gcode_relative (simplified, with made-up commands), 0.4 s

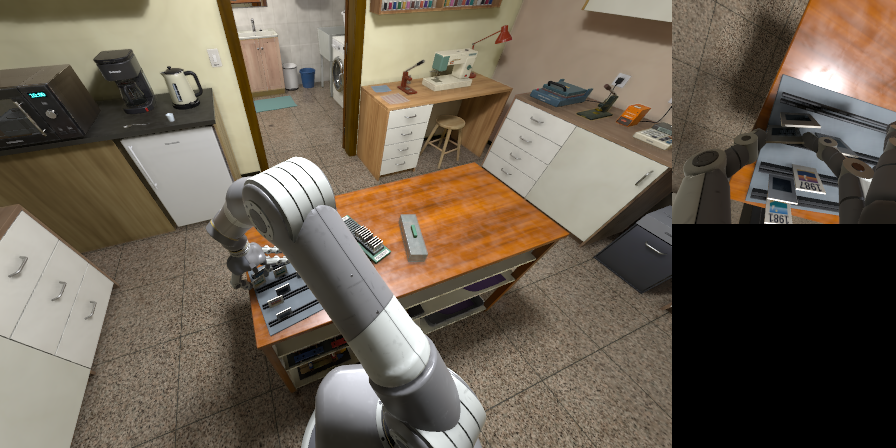R 499 396 60, 4 -5 -100, 63 -77 6, 45, tips 0 -35 177, 30 126 156, 0 34 179, -30 126 156. Camera 20 152 832, 68 -5 -73, -7 -100 0

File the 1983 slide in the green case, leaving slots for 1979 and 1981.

G91 G1 X0.6 Y-0.3 Z43.3 A0.0 B0.0 C0.0 S30.6
